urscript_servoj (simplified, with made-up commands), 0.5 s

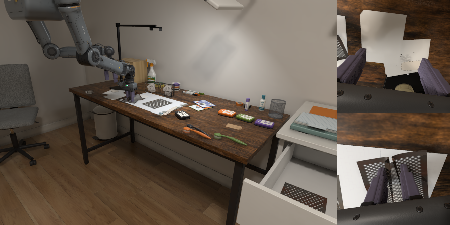R joints 11 -4 -17 62 3 -74 -2, 466 -115 16, 1 0 -100, -28 96 0, 26. L joints 9 -3 -17 84 -8 -93 25, 465 99 124, 0 0 -100, 0 100 0, 94. Torso joints 671. Base. Camera -435 -1273 491, 70 62 -37, 67 -75 1
right: servoj([0.1992, -0.0751, -0.2881, 1.0902, 0.0517, -1.2920, -0.0376])
right: rq_move(186)
left: servoj([0.1527, -0.0550, -0.3003, 1.4595, -0.1348, -1.6222, 0.4397])
left: rq_move(0)
set_torso([0.671])
set_base([0.000, 0.000, 0.0000])

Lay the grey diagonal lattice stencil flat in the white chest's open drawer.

right: servoj([0.2008, -0.0750, -0.2890, 1.0895, 0.0523, -1.2967, -0.0368])
right: rq_move(181)
left: servoj([0.1515, -0.0549, -0.3001, 1.4622, -0.1349, -1.6240, 0.4396])
